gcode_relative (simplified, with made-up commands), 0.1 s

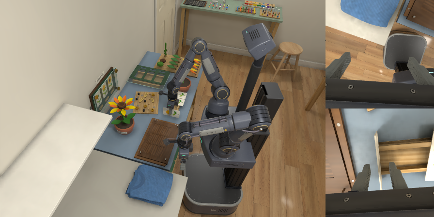R 376 -198 61, 0 0 -100, -25 -97 0, 35. L 322 320 254, 0 0 -100, 0 -100 0, 110. Base. Camera 418 1011 1335, 1 -69 -72, -100 -4 2

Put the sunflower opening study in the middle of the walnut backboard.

T1 G91 G1 X0.0 Y0.0 Z0.0 A0.0 B0.0 C0.0 S32.5
